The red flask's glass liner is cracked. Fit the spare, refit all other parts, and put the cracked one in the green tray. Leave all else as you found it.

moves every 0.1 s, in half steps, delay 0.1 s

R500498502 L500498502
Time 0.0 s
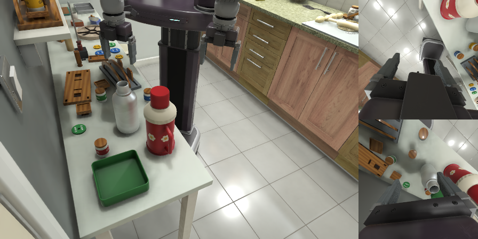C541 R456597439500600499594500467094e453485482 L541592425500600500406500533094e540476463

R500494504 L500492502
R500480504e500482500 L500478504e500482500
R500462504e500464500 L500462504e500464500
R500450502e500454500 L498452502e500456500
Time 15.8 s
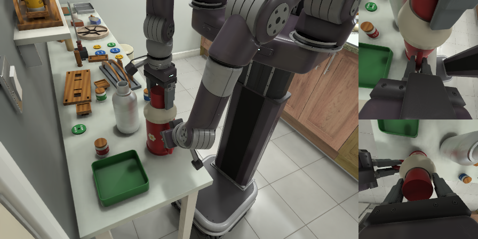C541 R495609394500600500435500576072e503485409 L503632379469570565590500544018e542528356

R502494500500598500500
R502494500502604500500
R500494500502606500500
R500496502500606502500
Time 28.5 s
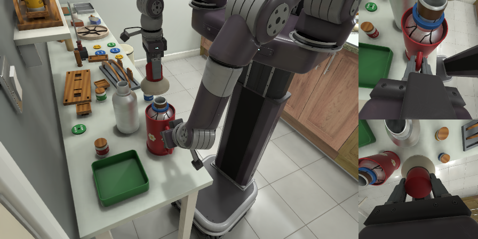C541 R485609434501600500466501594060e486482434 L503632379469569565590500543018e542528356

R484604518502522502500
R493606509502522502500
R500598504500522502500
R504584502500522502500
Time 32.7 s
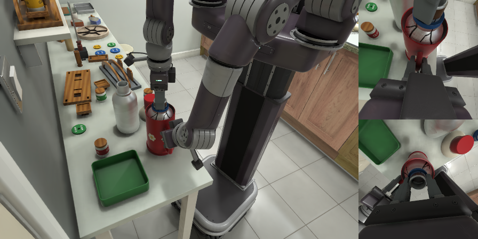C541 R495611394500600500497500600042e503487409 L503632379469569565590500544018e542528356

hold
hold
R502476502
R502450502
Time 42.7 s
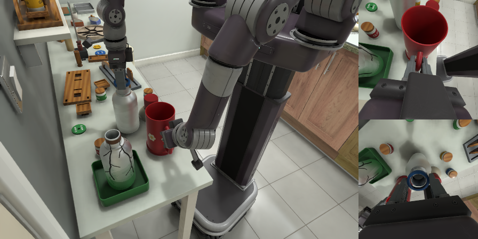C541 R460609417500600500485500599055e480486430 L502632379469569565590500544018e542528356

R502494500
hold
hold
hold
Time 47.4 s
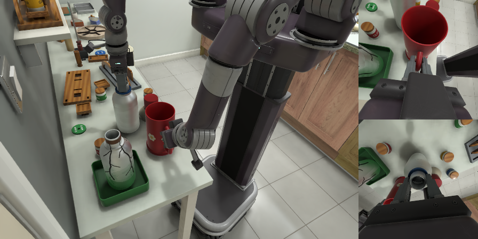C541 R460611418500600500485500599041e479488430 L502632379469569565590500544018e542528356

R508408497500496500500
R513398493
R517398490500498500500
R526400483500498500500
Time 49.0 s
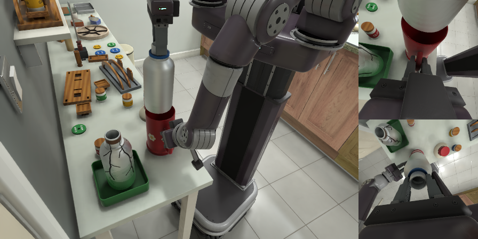C541 R496566394500600500478500597041e517457435 L503632379468569565590500544018e542528356

R502506502
hold
R502498502
hold
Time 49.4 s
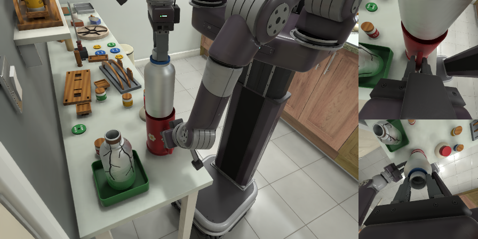C541 R496569394500600500477500597041e517458433 L503632379469569565590500544018e542528356

R502498502
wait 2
R502498502
R504500502
R506502505
R506504505
R504504504
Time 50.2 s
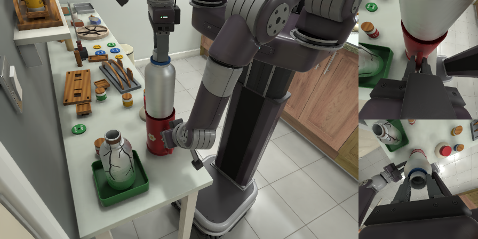C541 R496570394500600500477500597041e517459433 L503632379469569565590500544018e542528356

R502506502
R502508502
R502508500
R502508502
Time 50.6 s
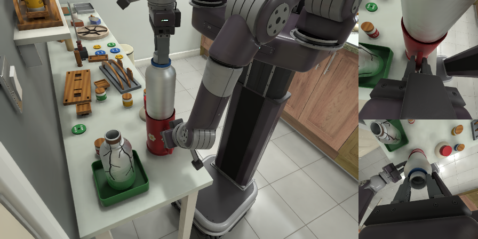C541 R496572394500600500477500597041e516460431 L503632379469569565590500544018e542528356

R502508502
hold
hold
R502500502
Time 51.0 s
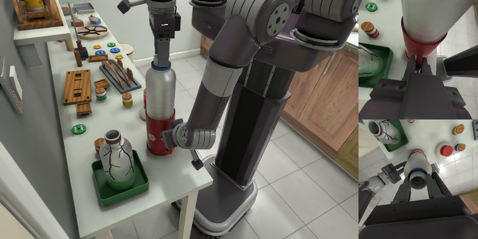C541 R496574394500600500477500597041e516460431 L503632379469569565590500544018e542528356

R502516502
R502536502
R502558502
R502574502
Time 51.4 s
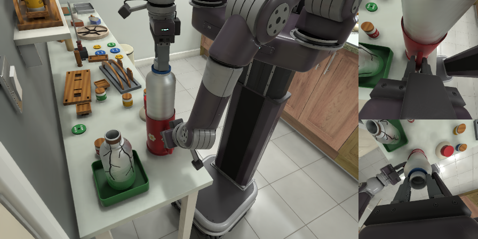C541 R496578394500600500477500597041e514463428 L503632379469569565590500544018e542528356

R502580502
R502582502
R502580504
R502574504
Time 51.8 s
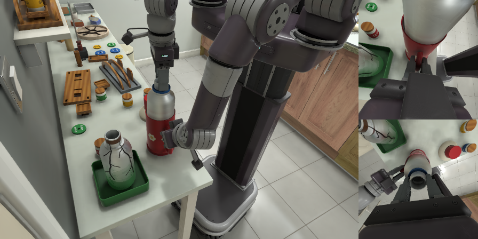C541 R496596394500600500477500597041e509474418 L503632379469569565590500544018e542528356

R504556504
R504538502
R504524504
R502514504
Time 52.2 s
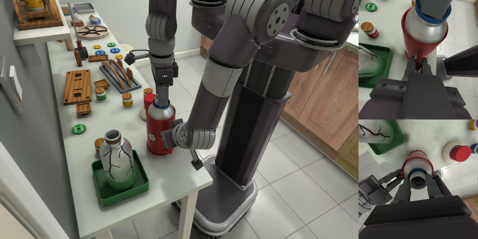C541 R496610394499600500477500597041e505486410 L503632379469569565590500543018e542528356

R502506504
hold
hold
R502496502500500500500
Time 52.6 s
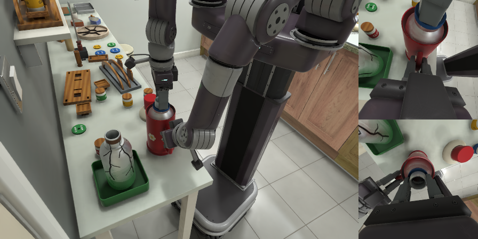C541 R496611394499600499477500597041e505487410 L503632379469569565590500543018e542528356

hold
hold
hold
R502498502500500500537
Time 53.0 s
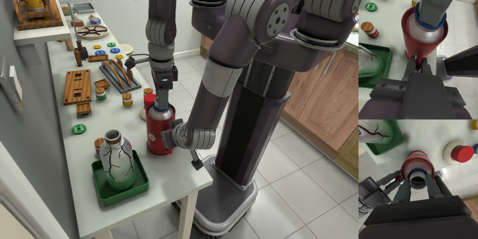C541 R496611394500600499477501597041e505487410 L503632379469569565590500543018e542528356

hold
hold
hold
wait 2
R502476502
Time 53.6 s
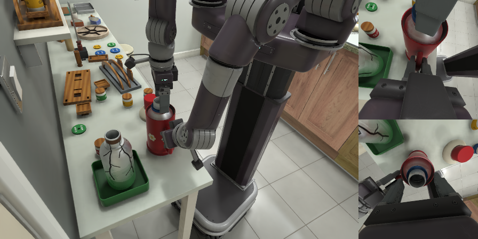C541 R496611394500600499477500597078e505487410 L503632379469569565590500544018e542528356

R502454504
R498446516
R493452531502500498500
R484476559
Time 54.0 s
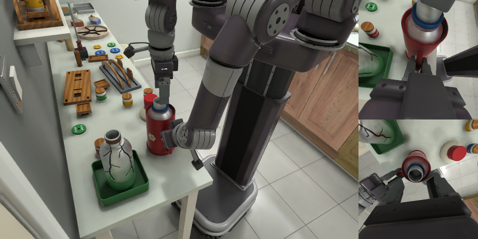C541 R496602396500600499477501597078e506480414 L503632379469569565590500544018e542528356

R473502582
R469522595
R469534599
R471542597
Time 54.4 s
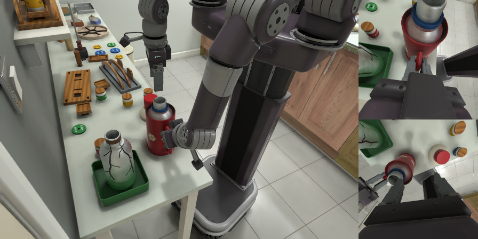C541 R490604413500600500477500597078e500477422 L503632379469569565590500544018e542528356

R474550592
R473556586
R473564578500500502500
R484576555
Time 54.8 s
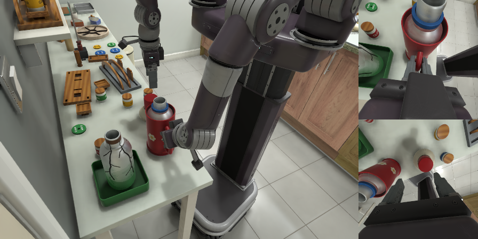C541 R483615433501600500477500597078e487487433 L503632379469569565590500544018e542528355

R493582529
R499568512
R502546504
R504524502
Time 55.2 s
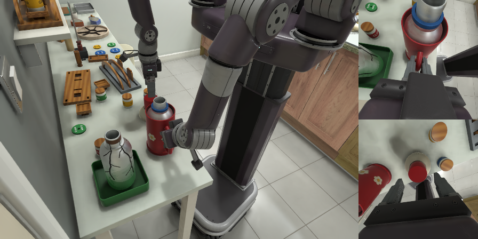C541 R481632439500600500477500597078e478505437 L502632379469569565590500543018e542528356

R504510500
hold
R502500500
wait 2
R502518500
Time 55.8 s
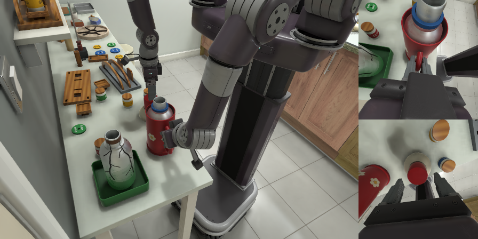C541 R481633439500600500477500597078e477506437 L503632379469569565590500544018e542528356

R502536500500500500494
R500548500
R500550500
R502542500
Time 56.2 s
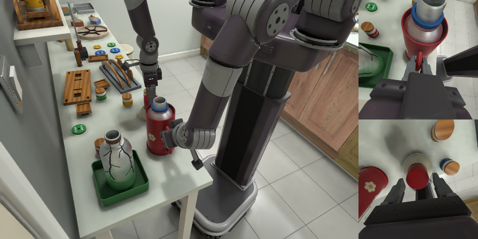C541 R481640438500600500477500597072e476513436 L503632379469569565590500544018e542528356

R504526500
R504512500
hold
hold
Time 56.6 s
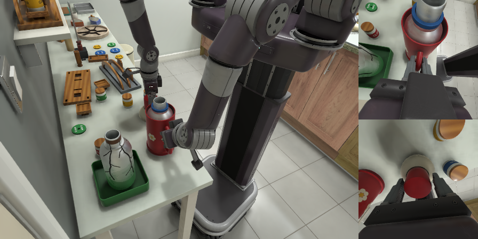C541 R481647438500600500477500597072e475520435 L503632379469569565590500544018e542528356

R502498500500500500478
hold
hold
hold
R502498502
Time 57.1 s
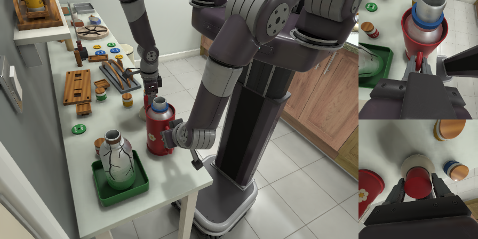C541 R481647438500600500477500597060e475520435 L503632379469569565590500544018e542528356

hold
hold
hold
R502474500
R500444500
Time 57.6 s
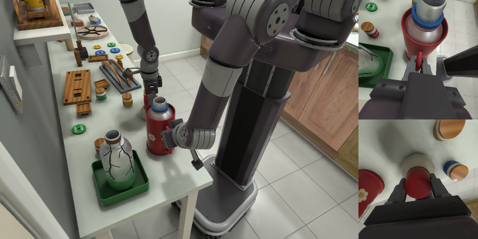C541 R481647438500600500477500597060e475520435 L503632379469569565590500544018e542528356

R500416496
R505398492
R508390485
R509390477
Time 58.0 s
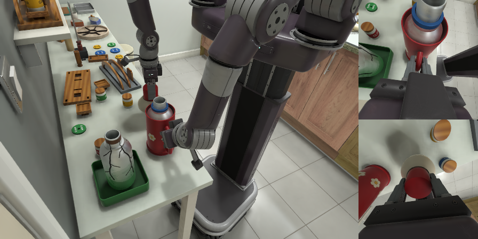C541 R482628437500600500477500597060e481498436 L502632379469569565590500544018e542528356

R512392467
R513396459
R516402449
R519406440
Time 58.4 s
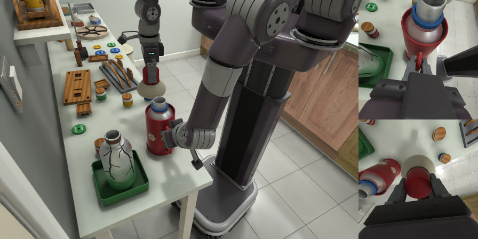C541 R484608431500600500477500597060e491481435 L502632379468569565590500544018e542528356

R522414428500498500500
R525422418
R528436410
R531452405
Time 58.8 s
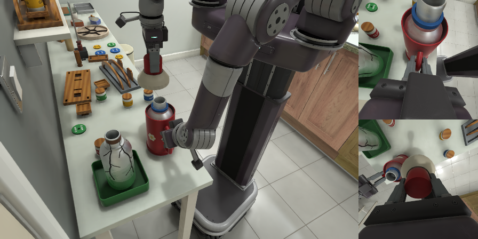C541 R488589416499600500476500597060e506467434 L502632379468569565590500544018e542528356

R531482405
R527514414
R518544446
R508562479
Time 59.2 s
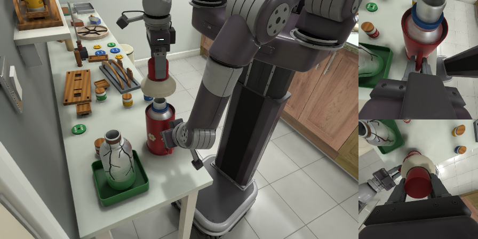C541 R495587395500600500476500597060e511470423 L502632379468569565590500544018e542528356

R502562496
R502548500
R502526500
R502508502
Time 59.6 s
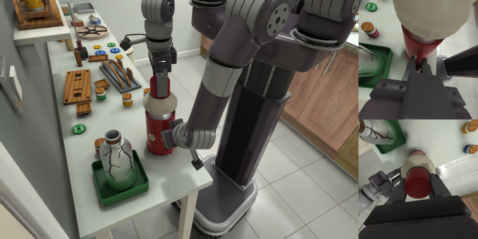C541 R495598393500600500476500597060e508477418 L503632379469569565590500544018e542528356

hold
hold
hold
R500502500
R498506498
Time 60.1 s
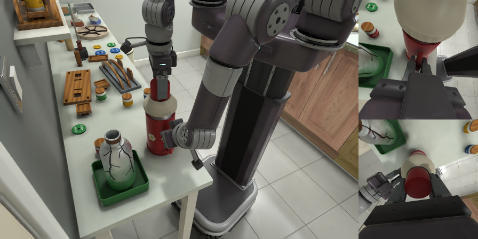C541 R495599394500600500476500597060e508478417 L503632379468569565590500544018e542528356

R500508500
R502508500
R502510502
R502510502
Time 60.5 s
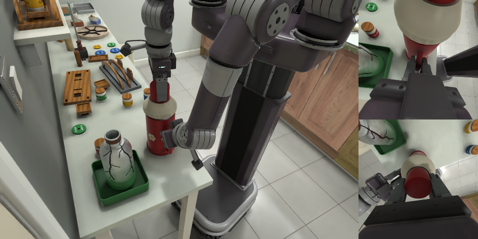C541 R495601393500600500476500597060e507480416 L503632379469569565590500544018e542528356

R502508502
R502506502
R502506502
R502506502
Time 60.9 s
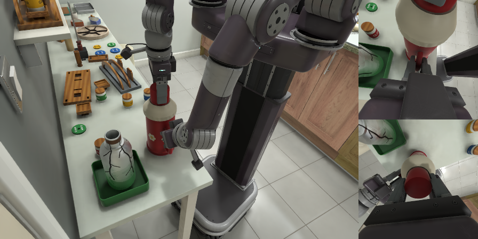C541 R495603393500600500476500597060e507481415 L503632379468569565590500544018e542528356

R502508502
R502508502
R502498502
hold
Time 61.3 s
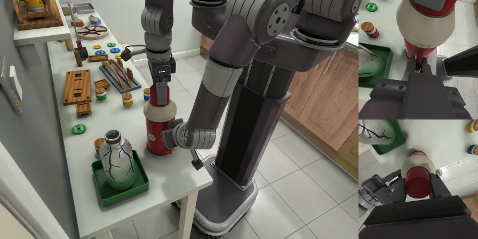C541 R495604393501600500476500597060e506482415 L503632379468569565590500544018e542528356

hold
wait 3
R502500500
R502502500
hold
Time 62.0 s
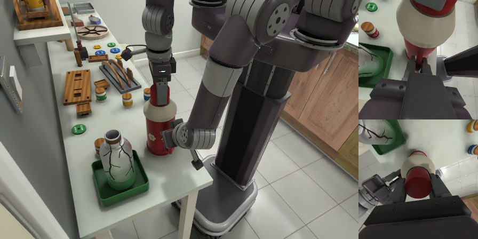C541 R495604393500600500476500597060e506482415 L503632379469569565590500544018e542528356

hold
R502500502
R504498502
R506500503
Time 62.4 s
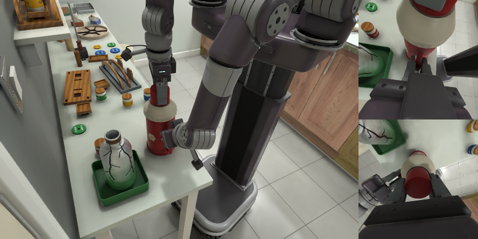C541 R495604393500600500476500597060e507482415 L503632379469569565590500544018e542528356

R504504502
R502508502
hold
R502498502
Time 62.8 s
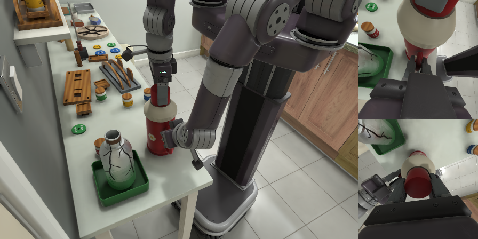C541 R495604393500600501476499597060e507482414 L503632379468569565590500544018e542528356

R502498502498500500500
hold
hold
R502496502
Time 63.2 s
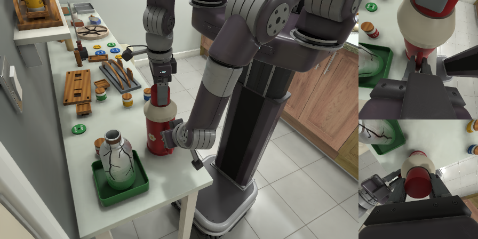C541 R495604393500600500476500597060e507482415 L503632379469569565590500544018e542528355

hold
R502498502
R502502502
hold
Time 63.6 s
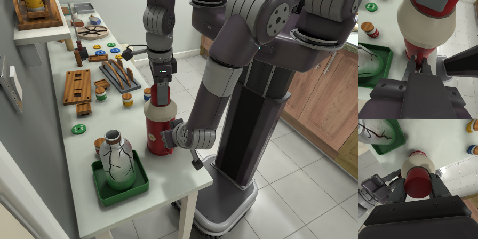C541 R495604393500600500476500597060e507482415 L503632379469569565590500544018e542528356

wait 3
R502498502
hold
R502502504
R502504504
R502502502
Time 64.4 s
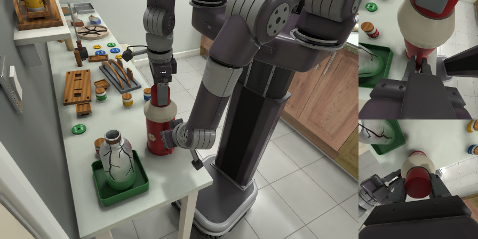C541 R495605394500600500476500597060e507482414 L503632379469569565590500544018e542528356

hold
hold
R504502502500518500500
R502502502500538500500
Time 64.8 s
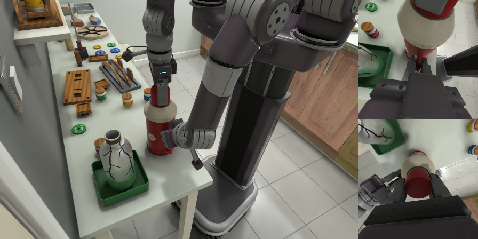C541 R495605394500600500480500598060e506482414 L503632379469569565590500543018e542528356

R502502502500556500500
R502502502500572500500
R504502502502590500500
R504502504502604502500
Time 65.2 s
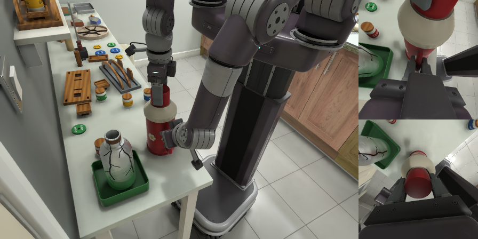C541 R495605394500600499523501597060e506482414 L503632379469570565590500543018e542528356

R504502504502610502500
R502502504502612500500
R502502504502612500500
R504502504502612500500
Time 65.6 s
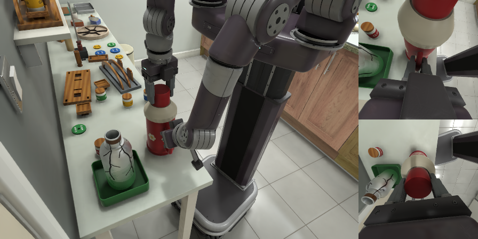C541 R495605394500600499586501551060e506482414 L503632379469569565590500543018e542528356

R504502504502612500500
R504502504502612500500
R504502504502612498500
R506502505502612498500
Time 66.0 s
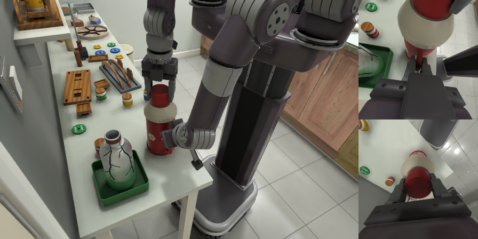C541 R495605394499600499596500471060e506482414 L503632379469569565590500543018e542528356

R506502505502612498500
R506502505502612498500
R506502505502612498500
R506502505502612498500
